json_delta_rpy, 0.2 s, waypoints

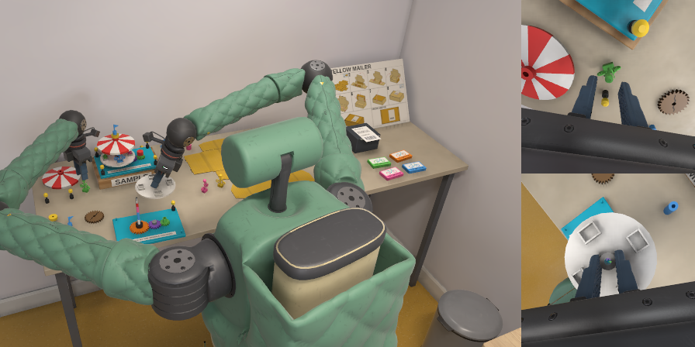R 600 70 187, 25 34 -91, 81 -59 0, 20. L 905 222 79, 0 -1 -100, -99 -16 0, 30. Camera -625 568 1155, 65 -49 -58, -56 -83 6

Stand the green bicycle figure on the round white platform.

{"right": {"position": {"x": 3.4, "y": 44.9, "z": 12.4}, "rotation": {"roll": 0.2, "pitch": -0.1, "yaw": 0.0}, "grip": 0.01}, "left": {"position": {"x": -0.1, "y": 0.4, "z": 0.1}}}
